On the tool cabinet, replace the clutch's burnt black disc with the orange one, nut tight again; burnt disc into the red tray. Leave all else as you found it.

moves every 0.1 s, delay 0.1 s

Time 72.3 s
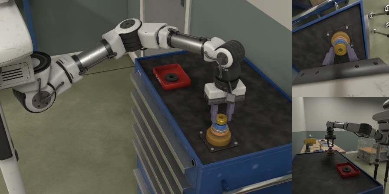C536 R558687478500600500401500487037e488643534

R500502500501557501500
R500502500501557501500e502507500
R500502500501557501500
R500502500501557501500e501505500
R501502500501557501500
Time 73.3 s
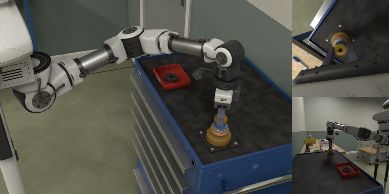C536 R557688478500600499533501594037e489650534

R501501499502557500500e501499498
R501501499501557500500e498490499
R501501499501557500500
R501501499501556500500e499499500
R500501499500557500500
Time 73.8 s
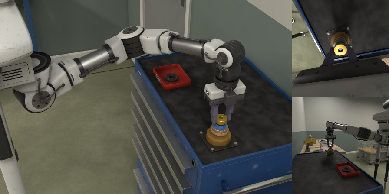C536 R557688478499600500598501521037e490650534

R500501499500557500500e501504500
R500501499500557500500
R500501499500557500500e500498500
R500501499500557500500e497490501
R499501499501557500500
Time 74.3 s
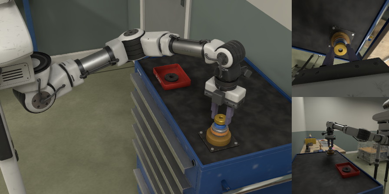C536 R558688478500600500569500427037e490651534

R499501499501556500500e501503500
R499501499501556501500
R499502500501553501510e502505499
R499502500501537501509
R499502500501514501500
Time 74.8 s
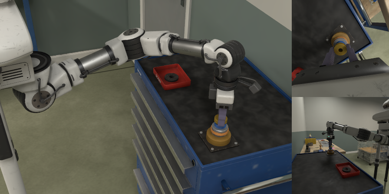C536 R558688478500600499475499403037e490651534

R499502500501483500500
R500500500500457500500e498493500
R500499501500445500500
R500499501500443500500
R500500500500443500500e499495500
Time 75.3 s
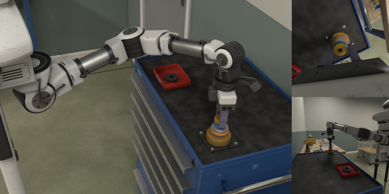C536 R558688478500600500511500401046e489650534

R500500500500442500500
R500500500500442499500e498492500
R500501500500443499500
R500500500500443500500e497492500
R500500500499443500500
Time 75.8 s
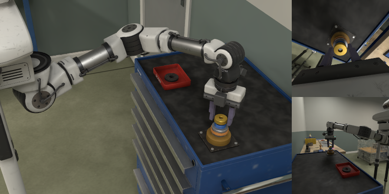C536 R558688478500600500592500460046e489647534

R500499500500442500500e498492499
R500500500500442500500
R500500500500443499500e498491499
R500501500500443499500
R500500500500443500500e497489498
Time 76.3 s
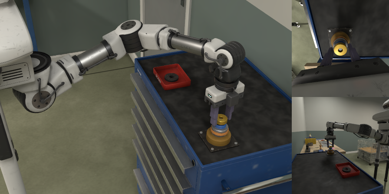C536 R558688478500600500580500559046e488644534

R500500500499443500500
R500500500500443499500e497491499
R499501500500442500500e497490498
R500500500500442500500
R500499500499443499500e501500500
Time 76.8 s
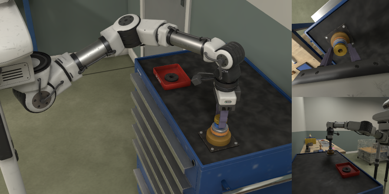C536 R558688478500600500489500599046e486638533

R500500500500443499500
R500501501500443500500
R500500500500443500500
R500499500500443499500e500502501
R500500500500442499500
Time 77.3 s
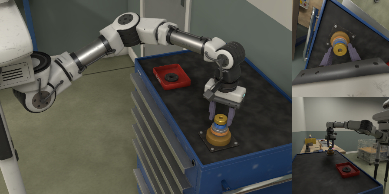C536 R558688478500600500408499540046e486637533

R500501500499446500481e498494499
R500500500500463500500
R500499500500482499500
R500500500500494500500
hold
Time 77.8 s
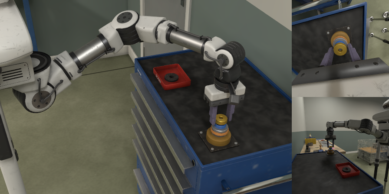C536 R558688478500600500406500466039e486636532

R500500500500500500500
hold
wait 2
R500500500500523500500
R500500500500546500500e502509503
R500500500500556501500
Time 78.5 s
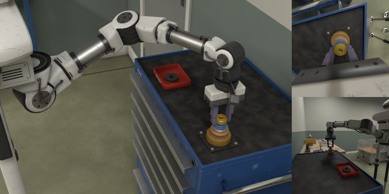C536 R558688478500600500403500476038e486637533

R500500500500557501500e502509502
R500500500500557501500
R500500500500557501500e503509501
R500500500500557501500
R500500500501557501500e503507499
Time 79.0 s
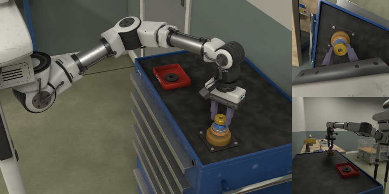C536 R558688478500600500429501571038e487642534

R500500500501557501500
R500500500501557500500e503507499
R500500500501557500500
R500500500501557500500e503506499
R500499500501558500500
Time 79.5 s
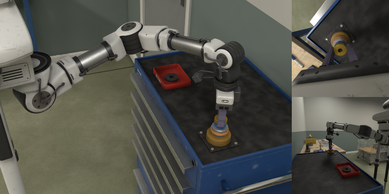C536 R558689478500600499525501597038e488647534

R500499500501558500500e502504499
R500499500501557500500
R500499500501557500500e502502498
R500499500501557500500
R501499500501557500500
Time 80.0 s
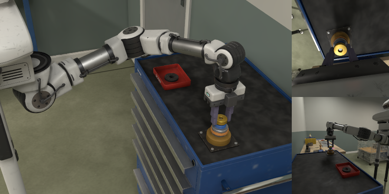C536 R558689478499600499596501527038e489650534

R501499500501557500500e500503500
R501499500500557500500
R501499500500557500500e501504500
R501499500500557500500e497492501
R501499500500557500500e497491501
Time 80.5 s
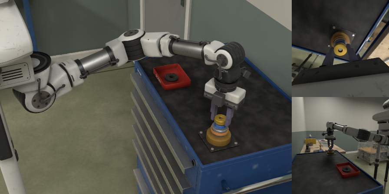C536 R558689478500600500572500430038e490652534

R501499500500557500500
R501499500501557500500e501502499
R501499500501554500510
R501499500501537500508
hold
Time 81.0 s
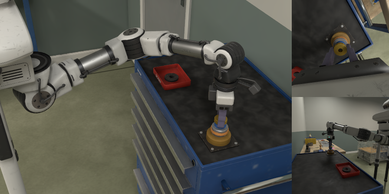C536 R558689478500600500478500402038e490652534

R501499500500483500500e500495499
R500500500500457500500
R500500500500444500500e498493500
R500501500500442500500
R500500501500443500500e498493500
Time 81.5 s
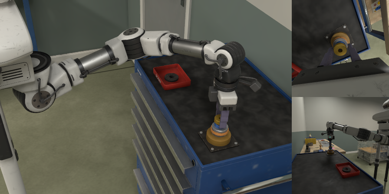C536 R558689478500600500514500401046e490650534

R500500500500443499500
R500500500500443499500e497492501
R499501500500443500500
R500500500500442500500
R500500500500442500500e497492500
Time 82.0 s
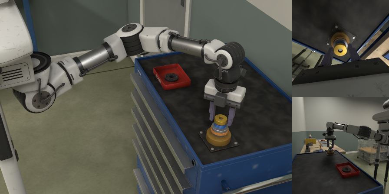C536 R558689478500600500593500463046e489647534

R500500500499443499500
R500499500500443499500e497491500
R500500500500443500500
R500500500500443500500e498491498
R500501500499443500500
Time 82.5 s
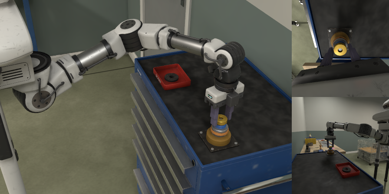C536 R558689478500600500579500562046e488643534

R499500500499442500500e497490499
R500500500500442500500
R500500500500443500500e497488497
R500500500500443499500
R500500500500443499500e499499501
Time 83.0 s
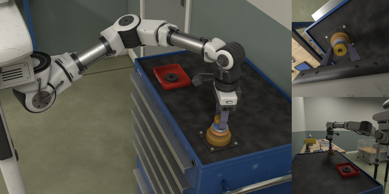C536 R558689478500600500486500599046e486638533

R500500500500443500500
R500500500500442500500
R500500500500442499500e500502501
R500499500500443499500
R500500501499443500500
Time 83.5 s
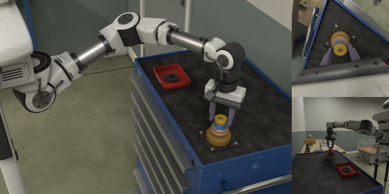C536 R558689478500600500407500537046e486638533

R500500500500446500481e497492498
R500500500500463500500
R500500499500482500500
R500501500500494500500
hold
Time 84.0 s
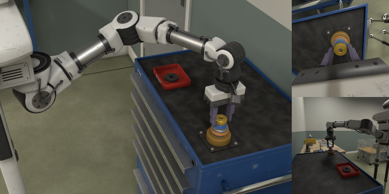C536 R558689478499600500407500463038e486636532

hold
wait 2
R500500500500523500500
R500500500500546500500e502508503
R500500500500557500500
R500500500500557500500e502508502
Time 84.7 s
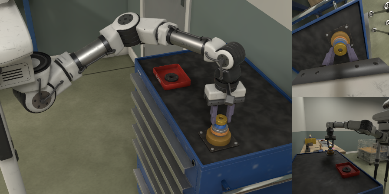C536 R558689478500600500400500493038e486638533

R500500500500557500500
R500500500500558500500e503508501
R500500500500558500500
R500500500500557500500e503508501
R500500500501557501500
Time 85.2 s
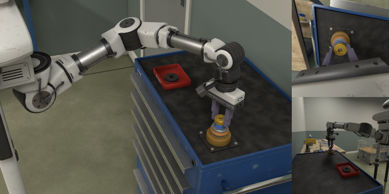C536 R558689478500600500444500583038e487643534

R500500500501557501500e502508500
R500500500501558500500
R500499500501558500500e502504499
R500499500501557500500
R500499500501557500500e502505499
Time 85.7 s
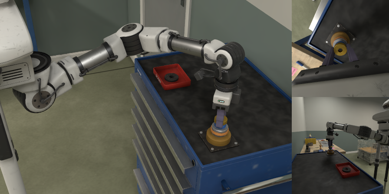C536 R558689478500600500544500590038e489647534

R500499500501557500500
R500499500501558500500e502504499
R500499500501558500500
R500499500500557500500e501503500
R501499500500557500500
